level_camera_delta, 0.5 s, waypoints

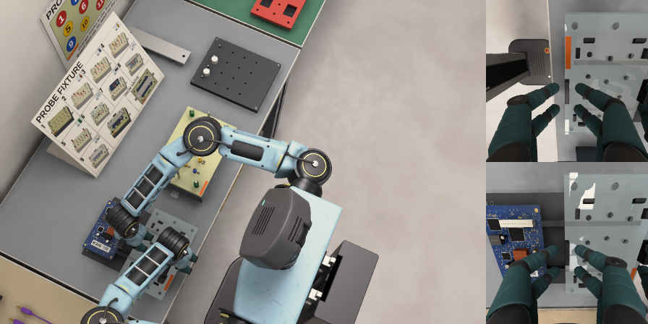R -254 1629 378, 1 100 0, 91 -1 -42, 22, tips 18 -19 131, 19 19 131, -19 19 131, -19 -19 131. L -125 1628 318, 0 100 0, -90 0 43, 22, tips 19 19 131, 19 -19 131, -19 -19 131, -19 19 131. Base. Camera 1672, 4 93 36, 100 -4 0

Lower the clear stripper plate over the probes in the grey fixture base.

R500522502500501501499t500500500i500500500m500500500r500500500 L501522502500500500500t500500500i500500500m500500500r500500500 B500500500
